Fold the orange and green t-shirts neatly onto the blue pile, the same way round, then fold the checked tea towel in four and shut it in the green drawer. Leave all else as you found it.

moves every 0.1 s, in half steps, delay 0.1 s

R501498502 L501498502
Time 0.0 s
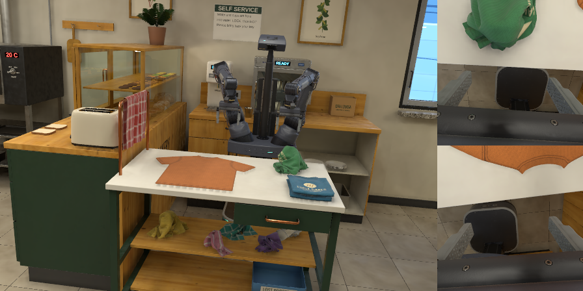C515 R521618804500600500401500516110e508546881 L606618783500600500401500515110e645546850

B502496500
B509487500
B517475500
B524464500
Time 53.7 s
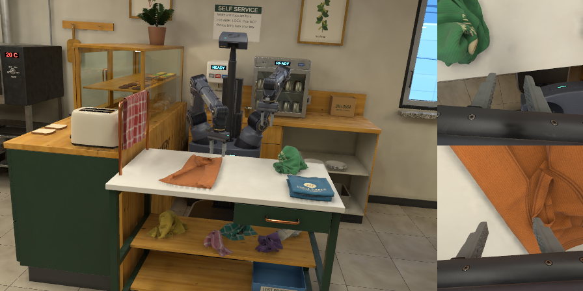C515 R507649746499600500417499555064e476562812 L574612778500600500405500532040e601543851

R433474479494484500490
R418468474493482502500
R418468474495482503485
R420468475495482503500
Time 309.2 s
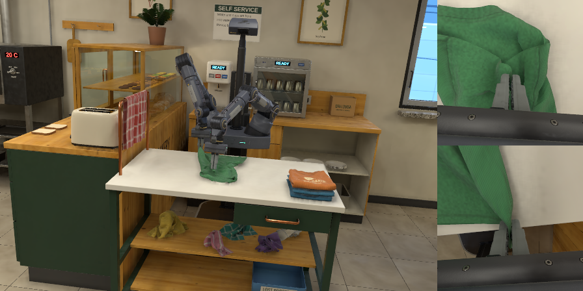C515 R482662808500600500401500515005e452534831 L503659718494598480404500529003e546570789

L513474499
L510482501
hold
hold
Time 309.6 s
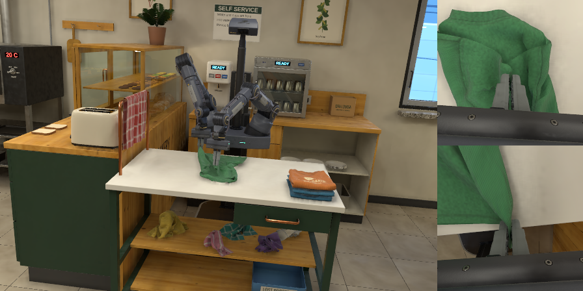C515 R482662808500600500401500515005e452534831 L505654717494598480404500529003e548566790

hold
L517488499
L532476497
L539470495
L539472495
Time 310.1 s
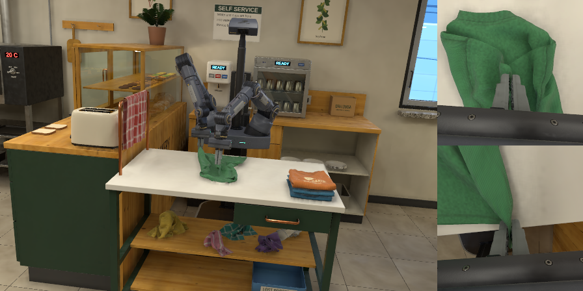C515 R482662808500600500401500515005e452534831 L508652717494598480404500529003e550564790

L539472495
L541472495
L543476494500498500500
L548480493
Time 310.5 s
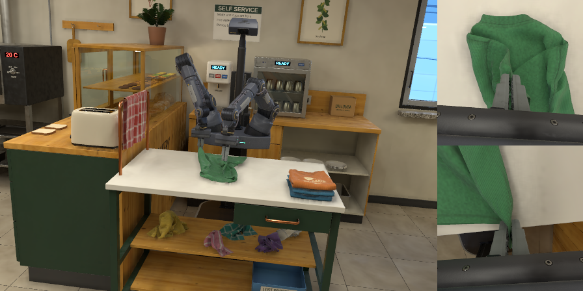C515 R482662808500600500401500515005e452534831 L517646715494598480404500529003e556559790

L550484492500496500500
L548484491
L548484491500498500500
L550486492500496500500
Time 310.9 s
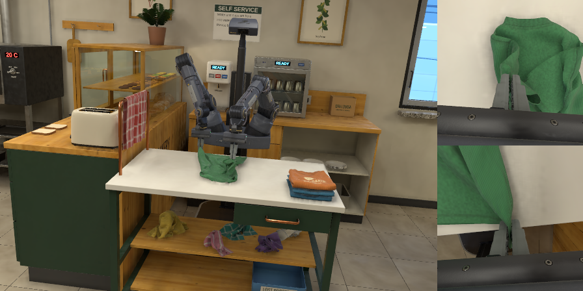C515 R482662808500600500401500515005e452534831 L527643713495598480404500527003e562555790

L550496492
L550508492500496500500
L549512489
L548514491500496500500
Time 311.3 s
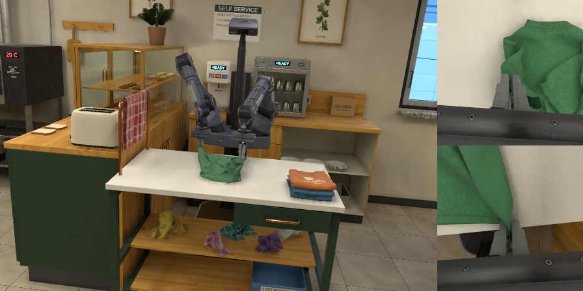C515 R482662808500600500401500515005e452534831 L538642710495598480403500525003e568554789

L548514491
L550514492500498500500
R511500499 L546520492500496500500
R520500495 L542526491
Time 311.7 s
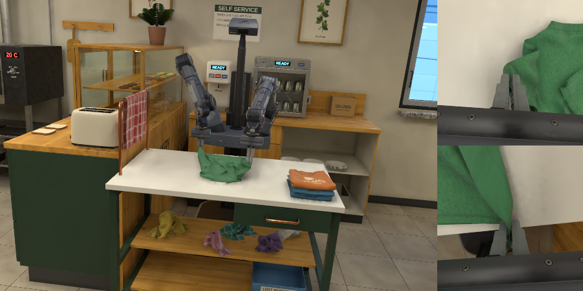C515 R482662808500600500401500515005e452534831 L548645708496598480403500523003e573555787

R523500494 L542528491498496499500
R522500496 L540528493
R522500496 L541528493500498500500
R523502494 L542528491500496500500
